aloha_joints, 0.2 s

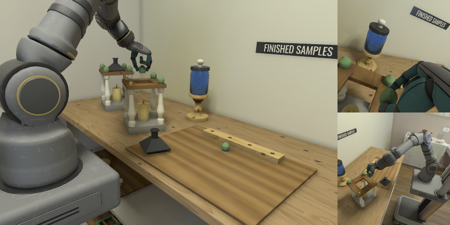R joints -2 32 56 90 109 -67 -59, 503 293 1073, 20 27 -94, 80 -60 0, 12, tips 13 22 104, 13 56 105, 6 37 53. Torso joints 578. Base. Camera -38 -480 1199, 63 72 -30, 76 -65 2
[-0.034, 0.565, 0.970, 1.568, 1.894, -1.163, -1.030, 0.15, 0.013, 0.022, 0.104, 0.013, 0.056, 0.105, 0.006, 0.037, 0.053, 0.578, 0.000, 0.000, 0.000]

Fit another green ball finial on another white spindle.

[-0.262, 0.727, 0.932, 1.341, 1.821, -1.256, -1.075, 0.00, 0.015, 0.031, 0.102, 0.014, 0.047, 0.103, 0.006, 0.037, 0.052, 0.578, 0.000, 0.000, 0.000]
